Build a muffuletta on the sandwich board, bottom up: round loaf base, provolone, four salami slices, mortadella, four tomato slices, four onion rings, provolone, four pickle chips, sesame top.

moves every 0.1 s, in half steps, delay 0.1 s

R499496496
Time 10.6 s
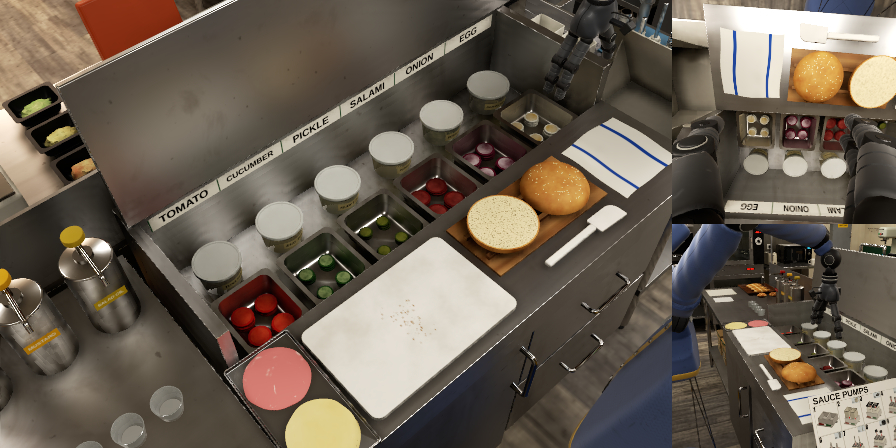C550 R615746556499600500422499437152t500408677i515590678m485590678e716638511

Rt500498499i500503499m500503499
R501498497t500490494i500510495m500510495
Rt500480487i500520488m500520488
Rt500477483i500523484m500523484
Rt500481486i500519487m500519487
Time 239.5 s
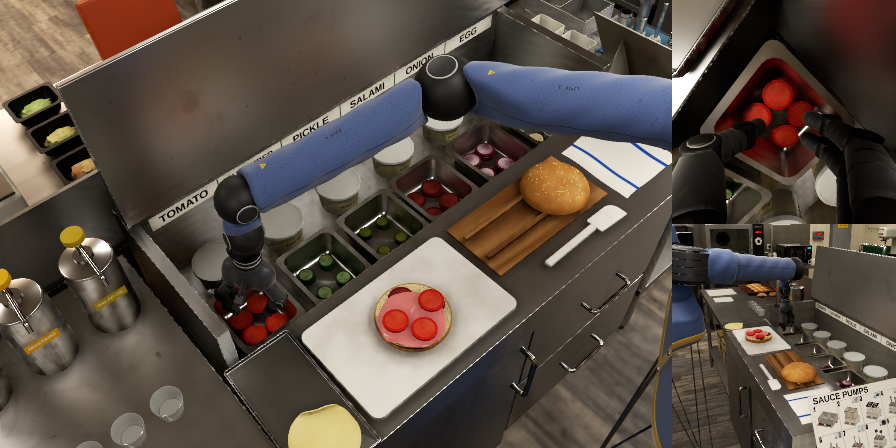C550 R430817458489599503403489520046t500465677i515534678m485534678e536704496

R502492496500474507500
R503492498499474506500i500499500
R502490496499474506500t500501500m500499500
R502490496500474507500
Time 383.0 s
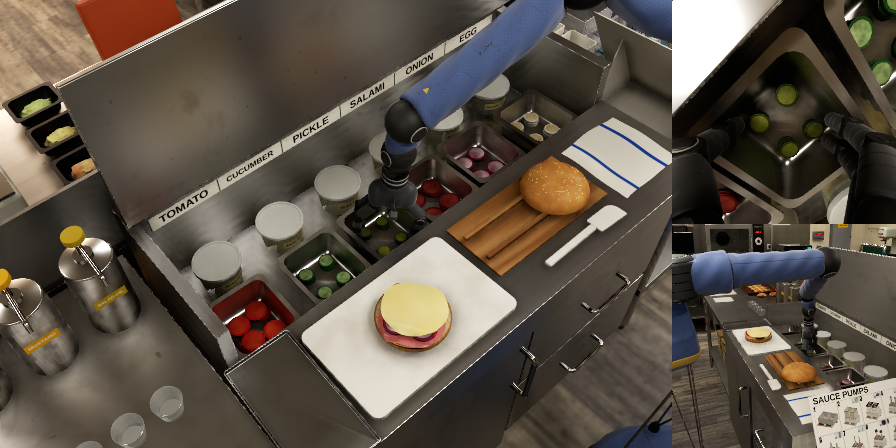C550 R506827515489599501401489511105t500436677i515563679m485563678e604684547

R502518496502500506500
R502510496504500512500t500501500i500501500
R502502499502500510500i500499500m500499500
R498500497t500503500i500497500m500497500
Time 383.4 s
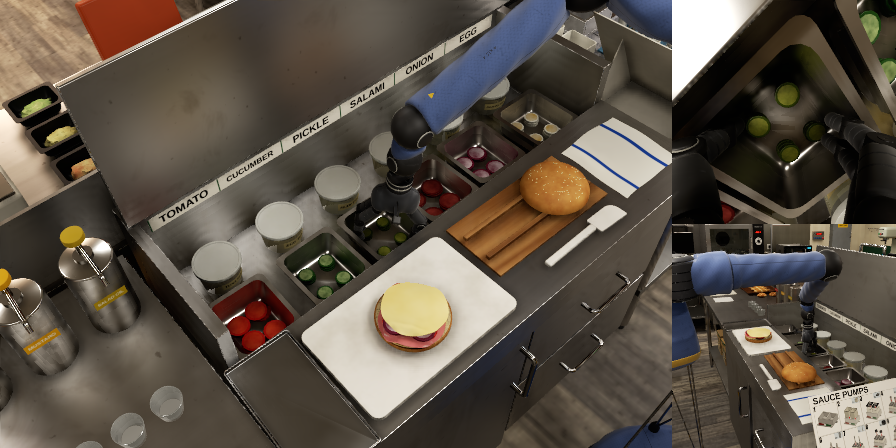C550 R506830514483599502402483511104t500436677i515563679m485563678e606687549

R496498498499500503500i500499500m500499500
R496498498501500504500t500506500i500498500m500497500
R497498499t500509500i500495500m500494500
Rt500509500i500494500m500493500
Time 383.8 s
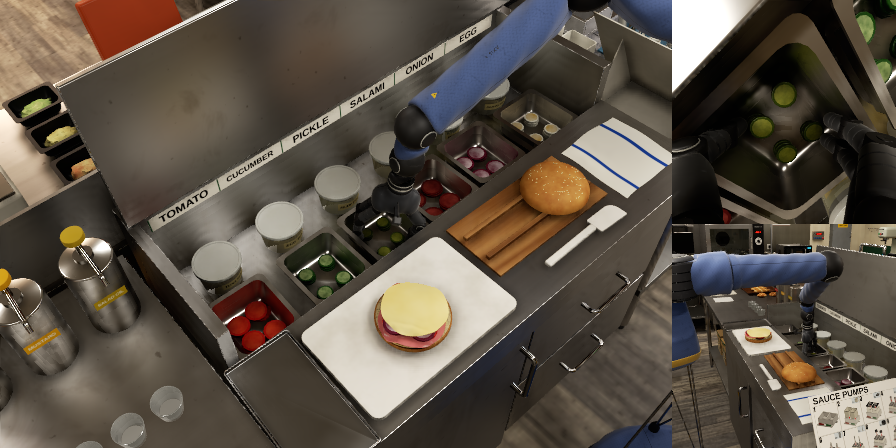C550 R505830515481598502403481511097t500441677i515561678m485561678e607688550

R499500498t500507500i500494500m500494500
R501502497t500494500i500501500m500502500
Rm500503500
R501500497t500491500
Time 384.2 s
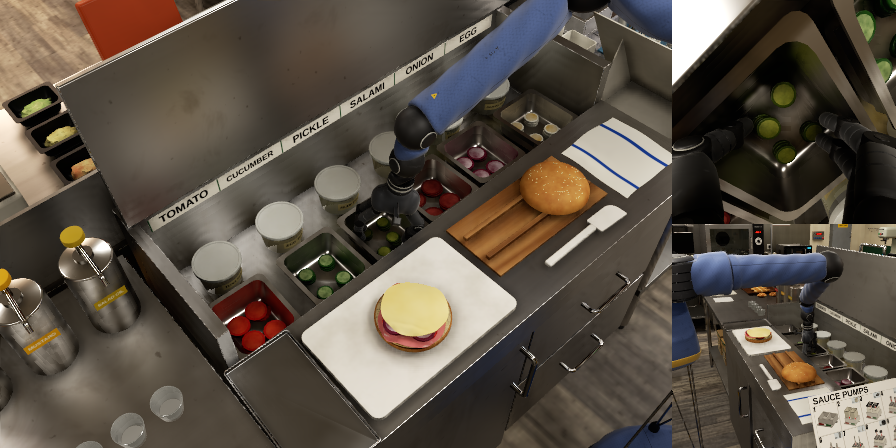C550 R505831515480598502403480511088t500446677i515557679m485556678e607688550

R501500497t500493500
hold
Rt500495499
Ri500501499
Rt500502500i500498500m500498500
R503492498498500494500t500505500m500497500
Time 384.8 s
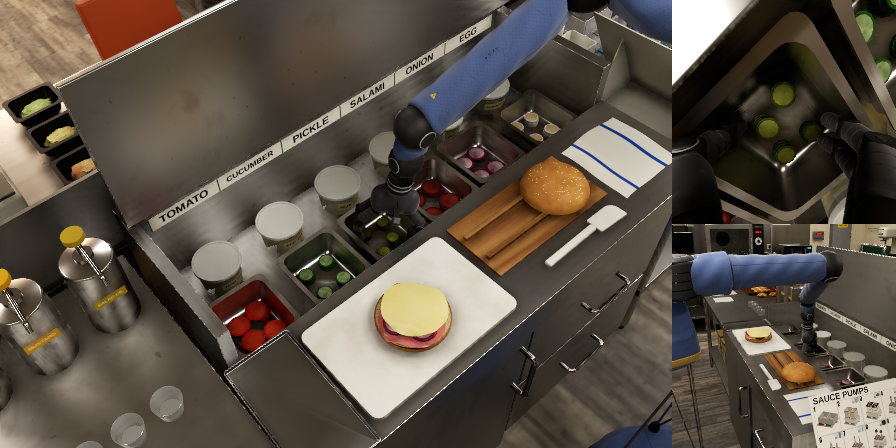C550 R505831515481598502403481511097t500438676i515558678m485558678e607688550

R508484497497500485500t500510500i500495500m500494500
R508478497499500481500t500512500i500493500m500492500
R511478495499500481500t500507500i500495500m500495500
R514478495499500484500t500504500i500495500m500495500
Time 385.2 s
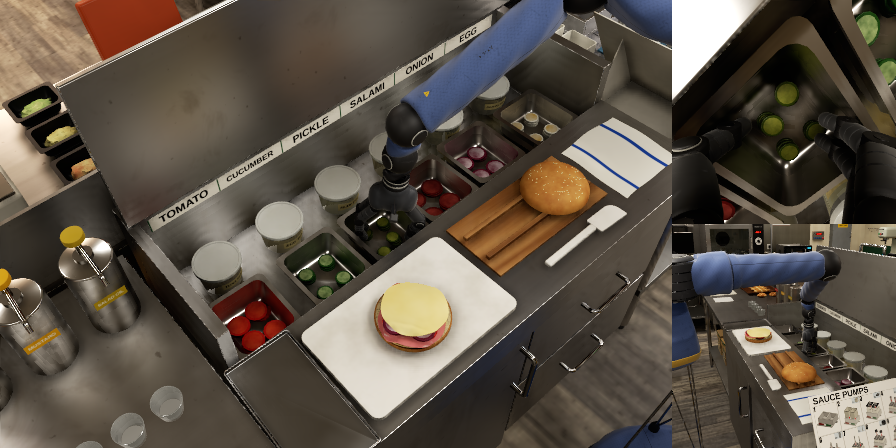C550 R506829515489599501401489511083t500448676i515553678m485552678e604687547

R515480497499500488500t500508500i500492500m500492500
R514484495500500493500t500505500i500488500m500489500
R512490496t500505500i500495500m500495500
R508494497t500504500i500495500m500495500
